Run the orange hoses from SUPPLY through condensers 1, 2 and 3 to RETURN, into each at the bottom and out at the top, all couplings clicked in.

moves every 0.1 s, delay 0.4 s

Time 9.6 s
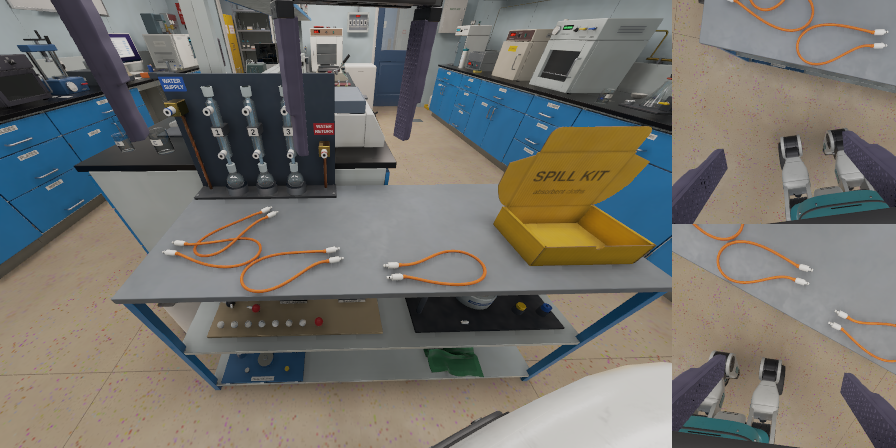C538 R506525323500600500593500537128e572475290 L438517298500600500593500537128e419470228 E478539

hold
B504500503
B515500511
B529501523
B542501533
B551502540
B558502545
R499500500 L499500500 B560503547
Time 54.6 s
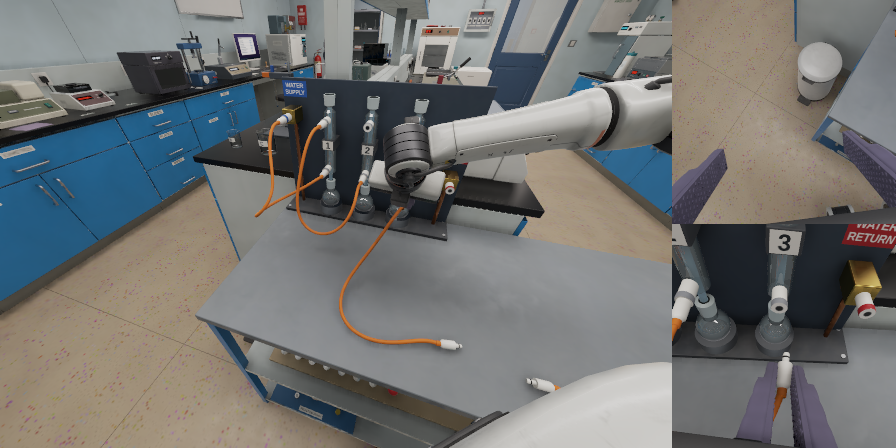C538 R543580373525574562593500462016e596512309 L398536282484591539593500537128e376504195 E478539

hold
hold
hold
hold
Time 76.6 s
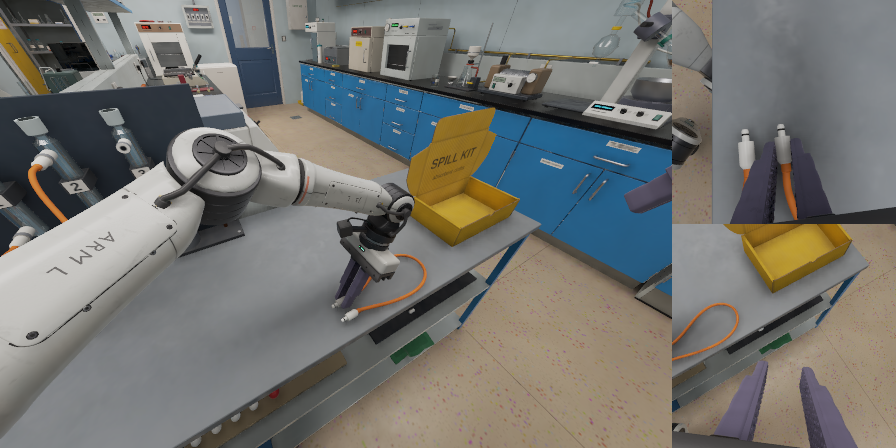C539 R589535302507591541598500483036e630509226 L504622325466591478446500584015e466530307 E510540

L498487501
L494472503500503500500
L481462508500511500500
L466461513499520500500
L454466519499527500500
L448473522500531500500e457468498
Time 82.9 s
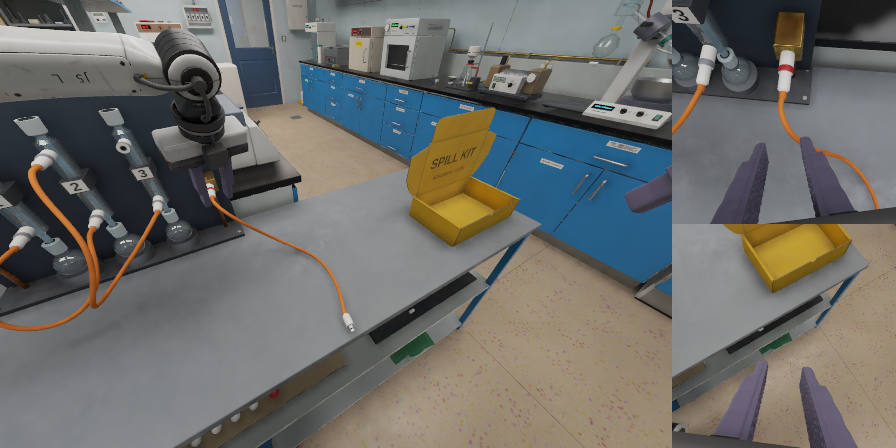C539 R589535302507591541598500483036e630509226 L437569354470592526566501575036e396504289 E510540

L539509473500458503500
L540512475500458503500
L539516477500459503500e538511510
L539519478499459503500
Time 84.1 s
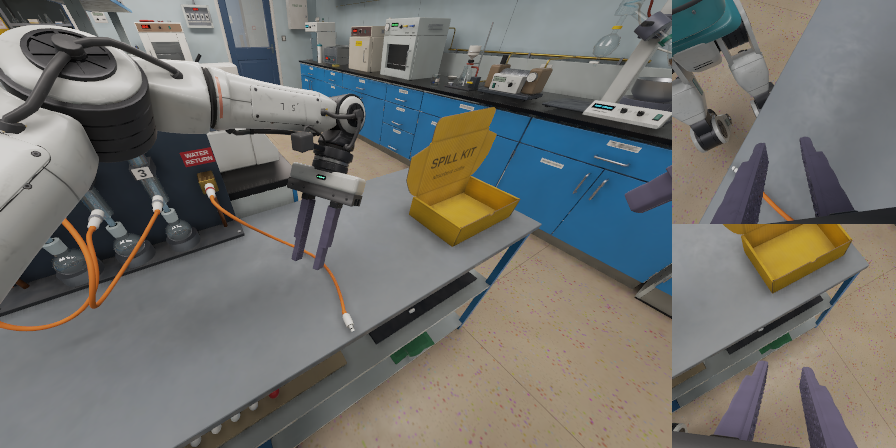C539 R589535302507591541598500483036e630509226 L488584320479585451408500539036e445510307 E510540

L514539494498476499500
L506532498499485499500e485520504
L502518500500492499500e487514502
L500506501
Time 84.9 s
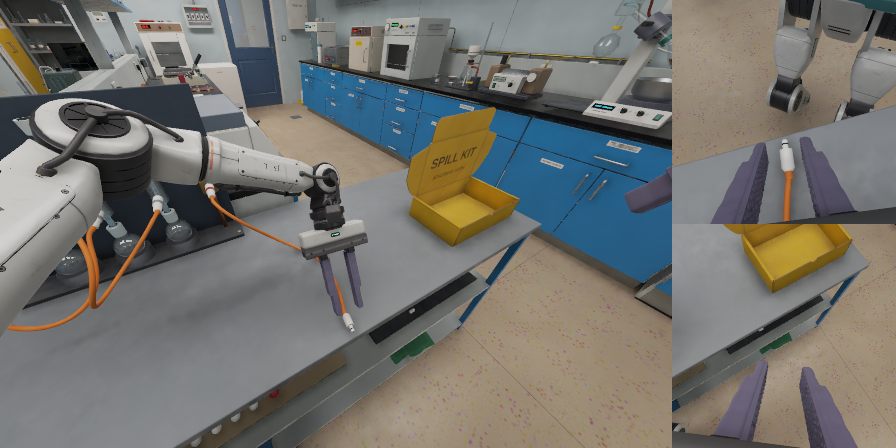C539 R589535302507591541598500483036e630509226 L507609313522581445408500462036e436524311 E510540

L499521499
L500519500
L500518501
L500516500
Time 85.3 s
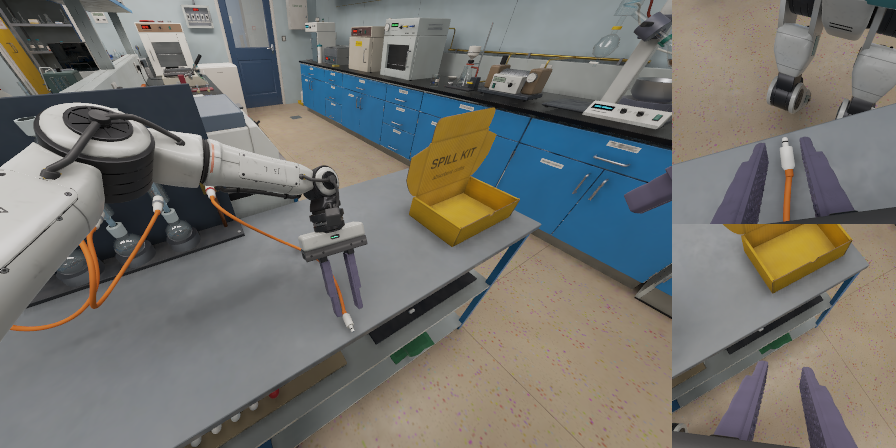C539 R589535302507591541598500483036e630509226 L507612313522581446407500462036e435525311 E510540

L500510500
L500503500501500500464
hold
hold
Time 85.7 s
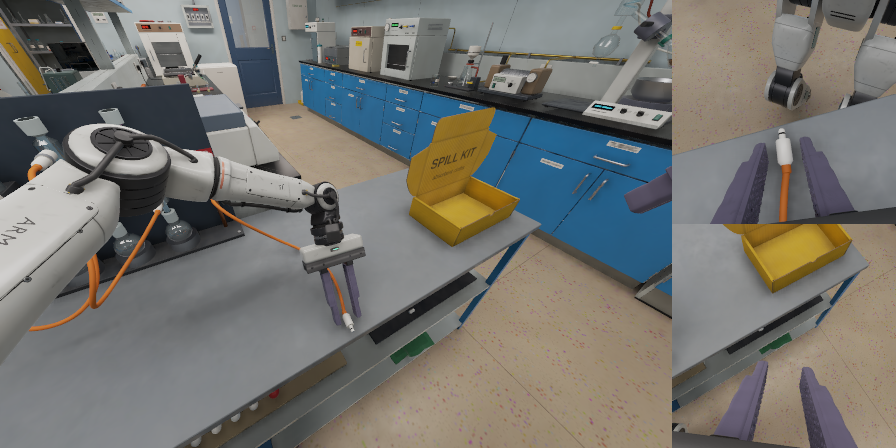C539 R589535302507591541598500483036e630509226 L506620313522581445407500462036e437530312 E510540

hold
hold
hold
L501499500
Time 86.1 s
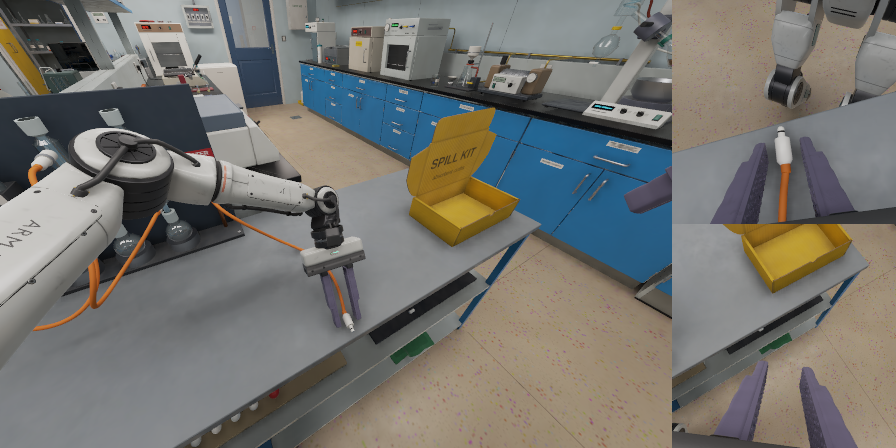C539 R589535302507591541598500483036e630509226 L506622313522581446407500462028e437531312 E510540

L499486499500501500500
L494471497500505500500
L478466488500516500500
L462468480499528500500
L452472483499536501500
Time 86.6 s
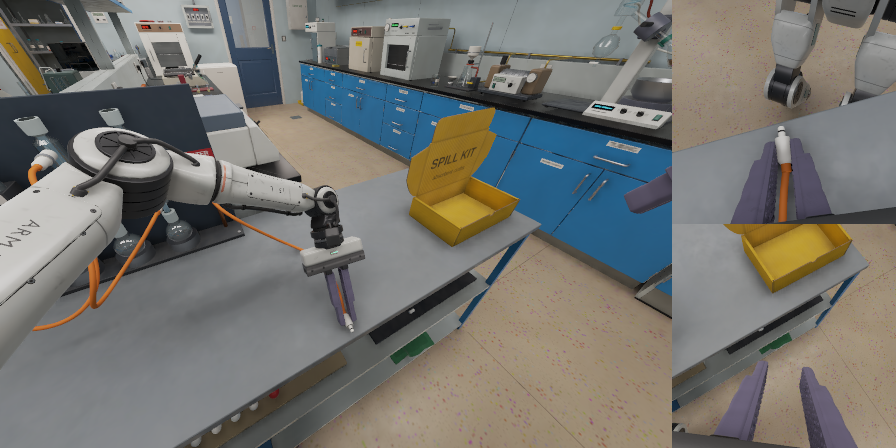C539 R589535302507591541598500483036e630509226 L506621313522581446407500462015e437531312 E510540

L448474492499540501500e499480495
L447472502499542501500
L448469510499543501500
L449466517500543501500
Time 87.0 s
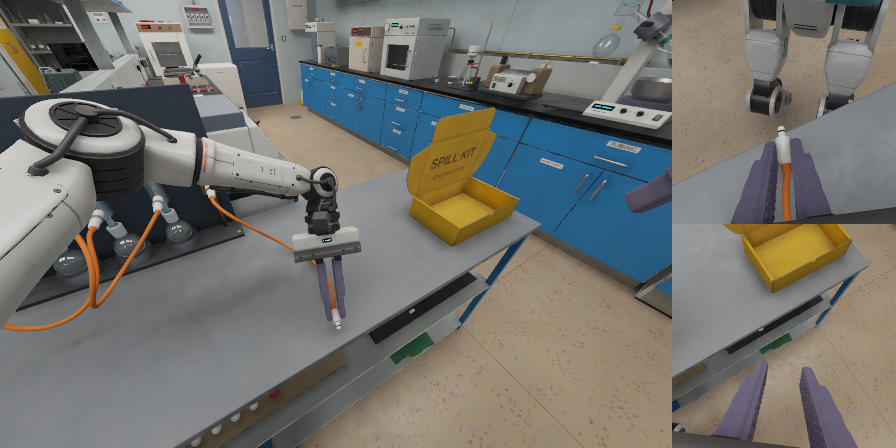C539 R589535302507591541598500483036e630509226 L497609308509581443401501484015e433523310 E510540

L449464521500542501500
L449463523499542501500
L450463524499542501500e478475485
L451463524500542501500e471474480
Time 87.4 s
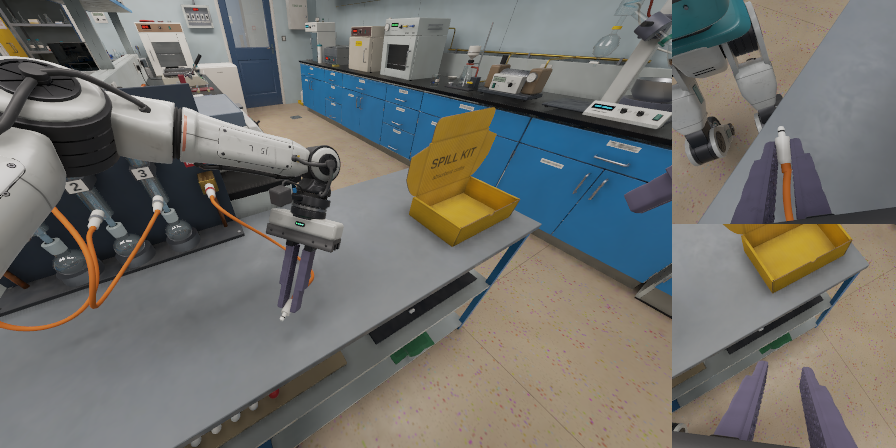C539 R589535302507591541598500483036e630509226 L475596308474581448410500544015e432514308 E510540

L451463524500541501500e466471473
L451463523500541501500e458475467
L451463523500541501500e448486463
L451463523500541501500e441499459
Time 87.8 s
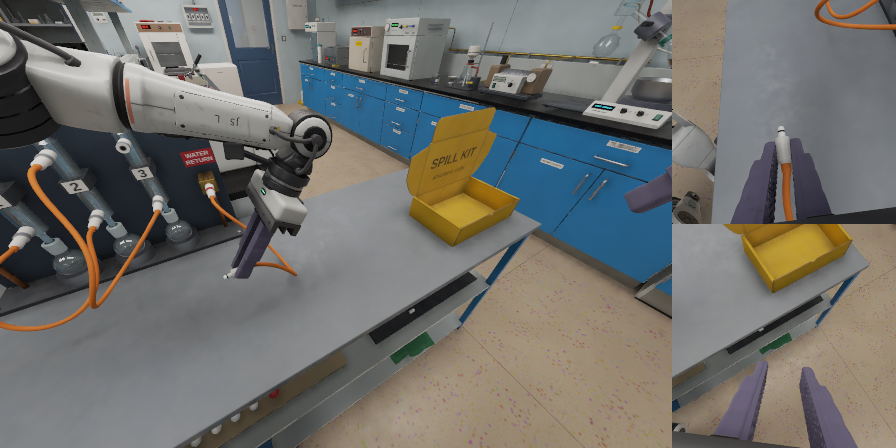C539 R589535302507591541598500483036e630509226 L453581318448581473454500589015e424504303 E510540

L452464524499541501500e438512455
L453465525499541501500e439528455
L454467526500539501500
L459474529500532502500
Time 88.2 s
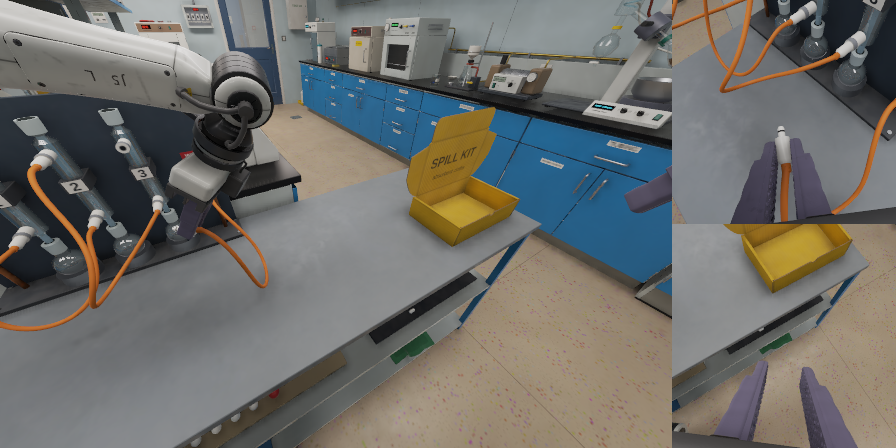C539 R589535302507591541598500483036e630509226 L432564328442581510515499599015e404495289 E510540

L466483531500524502500
L474491531500517501500
L482496527500511501500
L491499516
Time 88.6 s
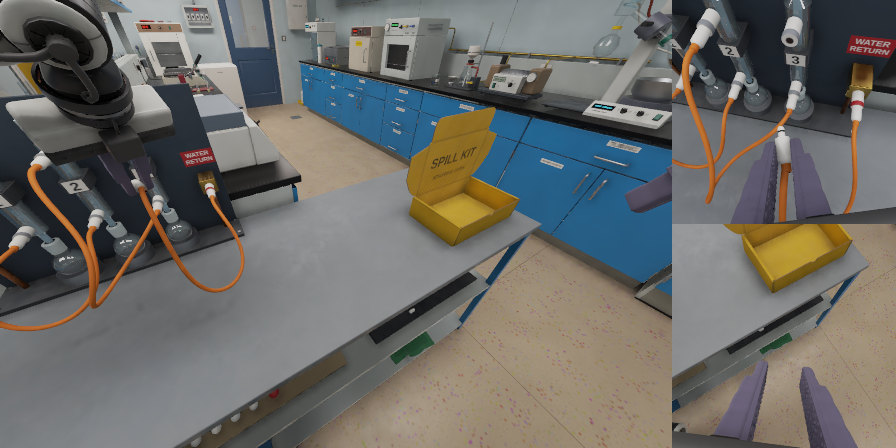C539 R589535302507591541599500483036e630509226 L411549339459581541569499572015e378506269 E510540

L498500505
hold
L500501500500501500500
hold
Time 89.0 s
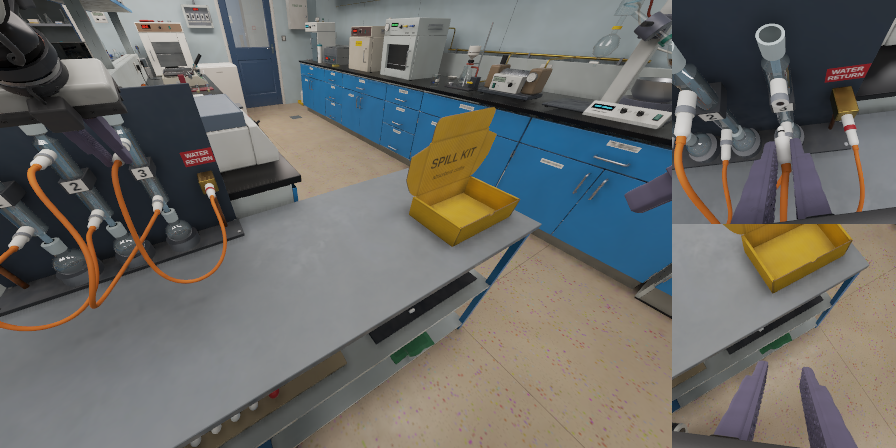C539 R589535302507591541598500483036e630509226 L399544351471581551586500550015e372514264 E510540

L500500500
hold
hold
hold
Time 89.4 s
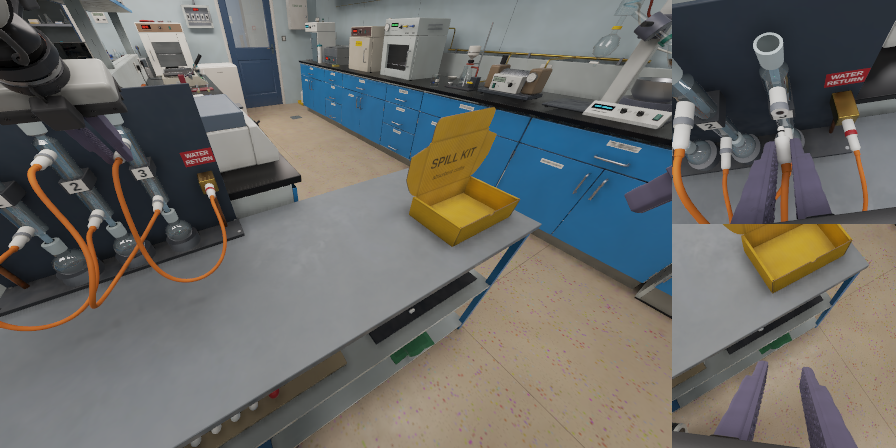C539 R589535302507591541598500483036e630509226 L398544353471581551587500549015e372514264 E510540

L498498504
L496497508
L496498509
L496500508
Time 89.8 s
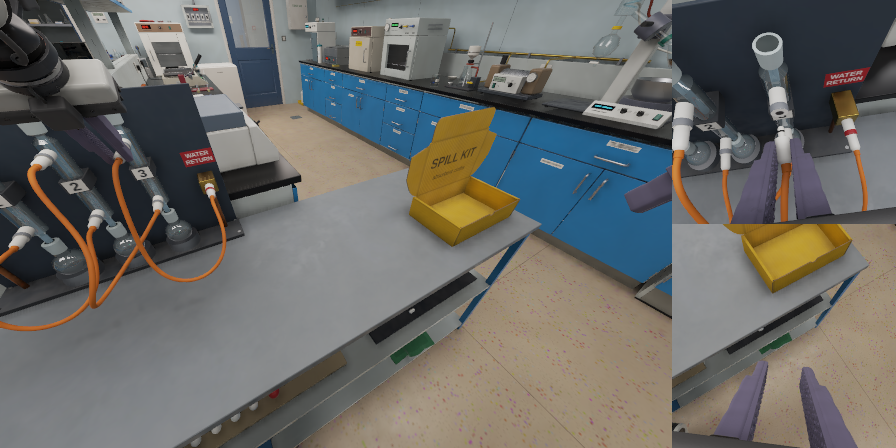C539 R589535302507591541598500483036e630509226 L398544353471581551587500549015e372514264 E510540

L496500508
L495500509
L495500510501500500500
L493499512
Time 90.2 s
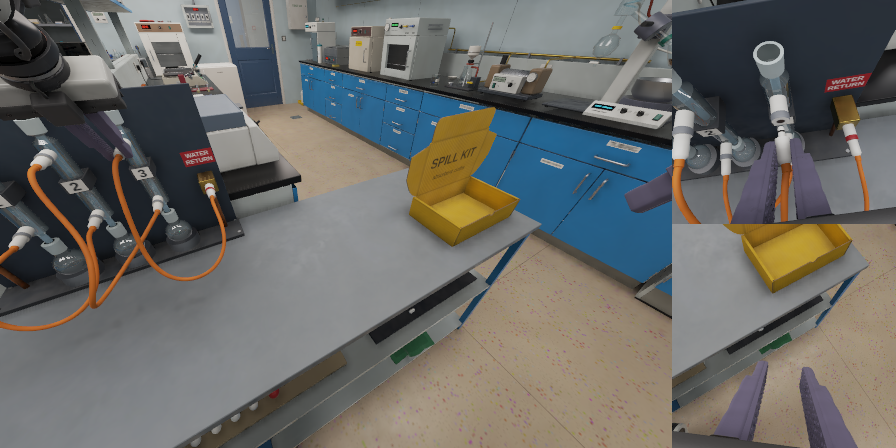C539 R589535302507591541598500483036e630509226 L397543355471581551587500549015e373513265 E510540

L491499516503500501500
L490499516
L490499517
hold
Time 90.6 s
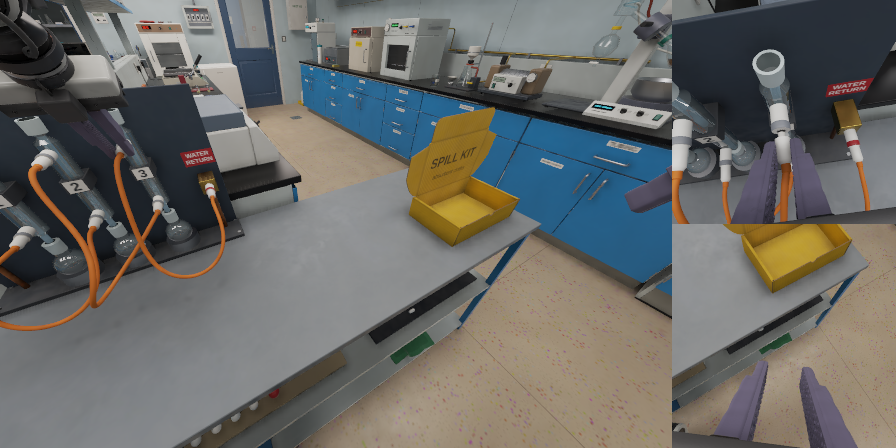C538 R589535302507591542598500483036e630509227 L395543358471582550587500549015e373513267 E510540

L491500516506499503500
hold
hold
hold
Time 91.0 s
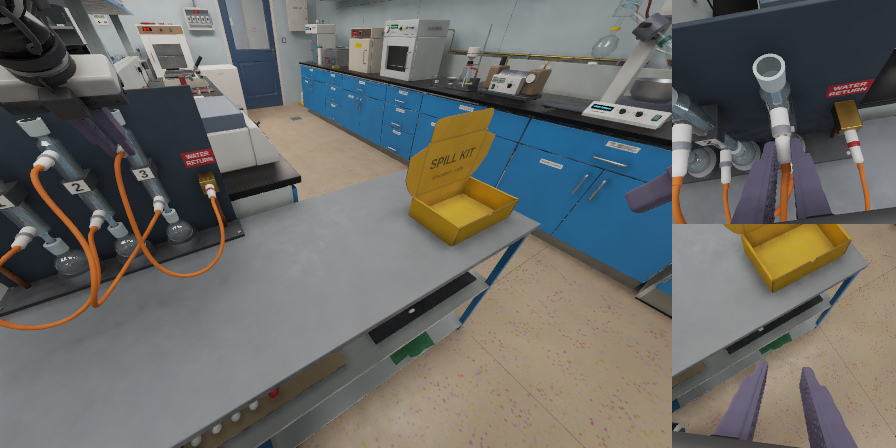C538 R589535302507591542598500483036e629509227 L394543360472583549587501548015e374512269 E510540

hold
L497499506503500501500
L500500500500500500521
L501500499
L501500499
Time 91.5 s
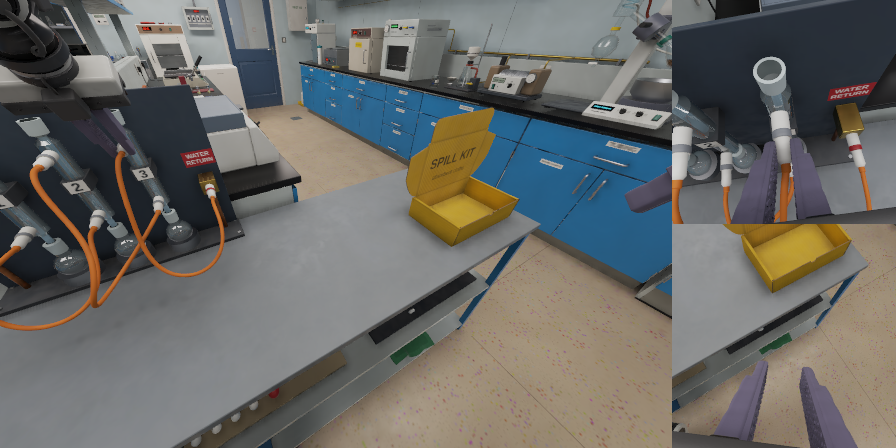C538 R589535302507591542598500483036e630509227 L394543361471582549587501549015e374512269 E510540

hold
hold
hold
L501498498
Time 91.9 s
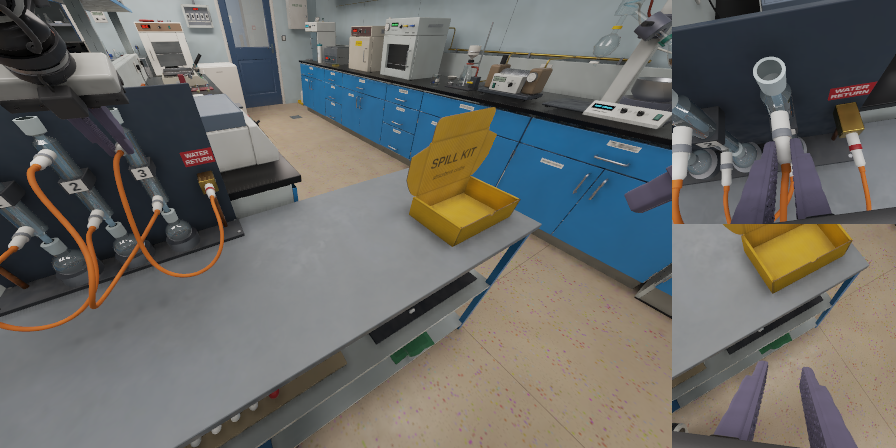C539 R589535302507591541598500483036e630509226 L395543359471582549587501549015e374512268 E510540

L507491489
L514483477
L521476464
L525473456500500499500
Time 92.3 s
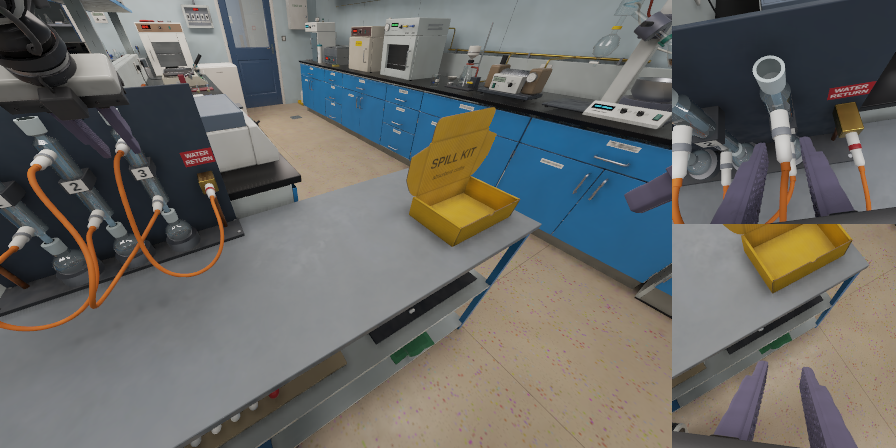C539 R589535302507591541598500483036e630509226 L395543359471582549587501549036e374512267 E510540

L527475452
L527479453e502486491
L522484461
L516489471
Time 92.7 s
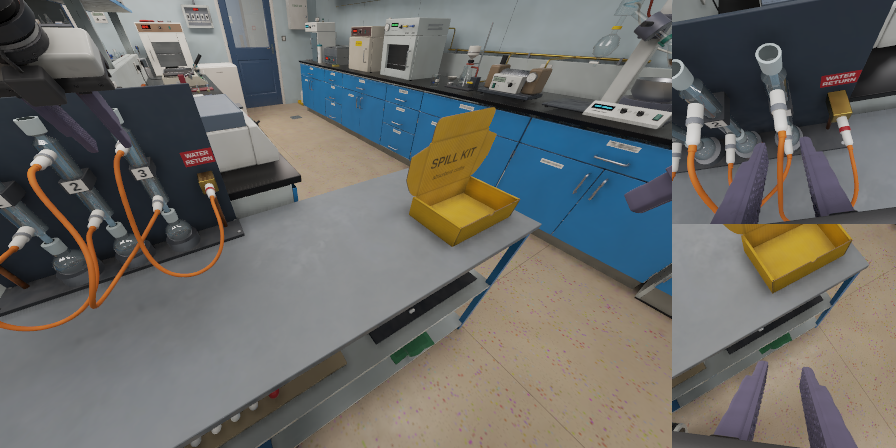C539 R589535302507591541598500483036e630509226 L402535347471582550587501549036e374511265 E510540

L509495485499499499500
L503498495
hold
hold
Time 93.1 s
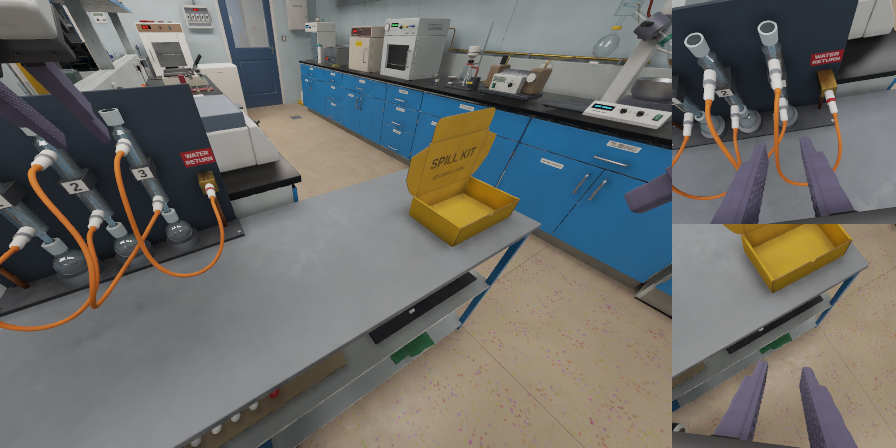C539 R589535302507591541598500483036e630509226 L412527329472582550587500549036e374506261 E510540

hold
hold
hold
hold
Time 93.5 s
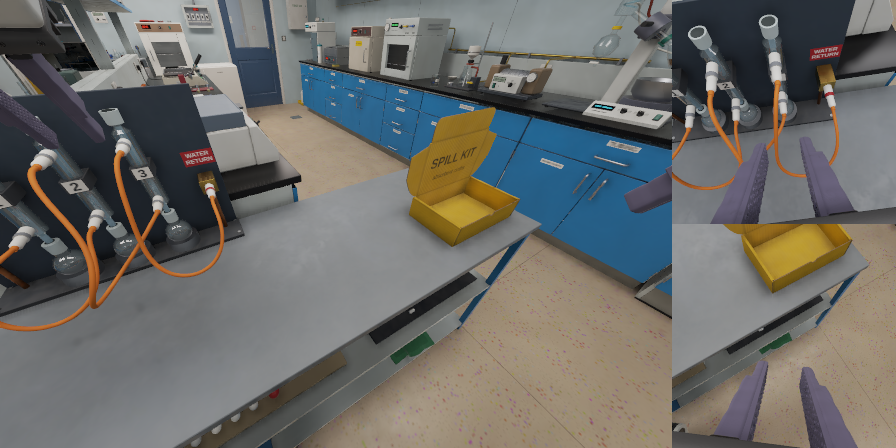C539 R589535302507591541598500483036e630509226 L414526327472582550587500550036e374505261 E510540

hold
hold
hold
hold
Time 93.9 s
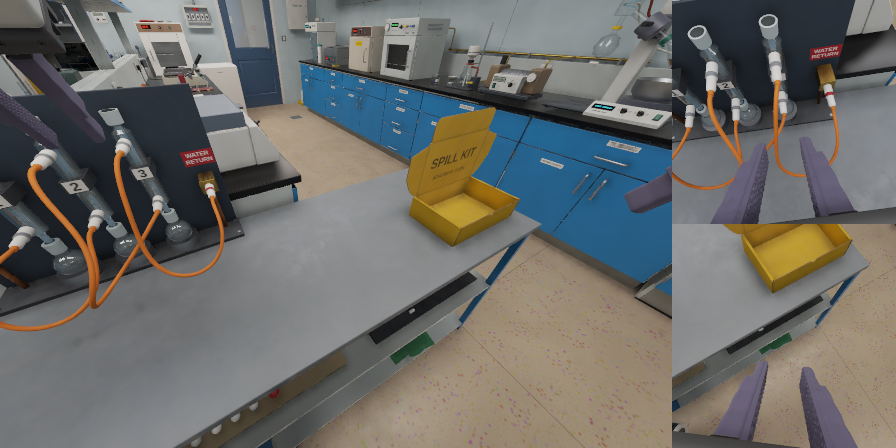C539 R589535302507591541598500483036e630509226 L414526327472582549587500550036e374505261 E510540

hold
hold
hold
hold
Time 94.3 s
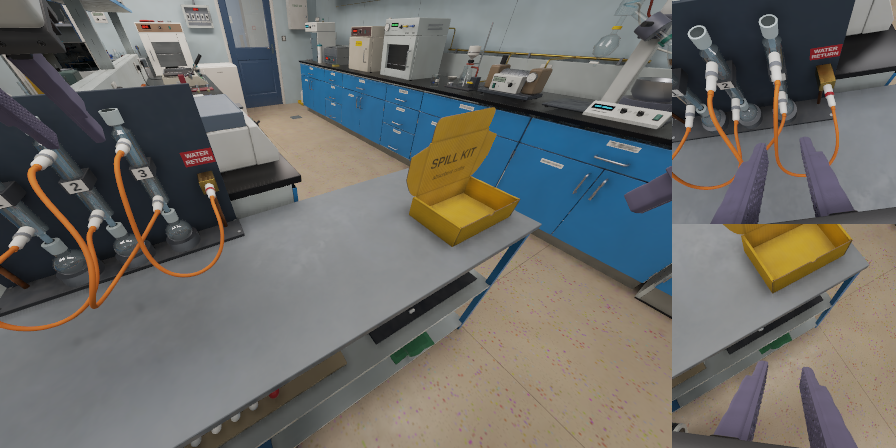C539 R589535302507591541598500483036e630509226 L414526327472582549587500550036e374505261 E510540

done
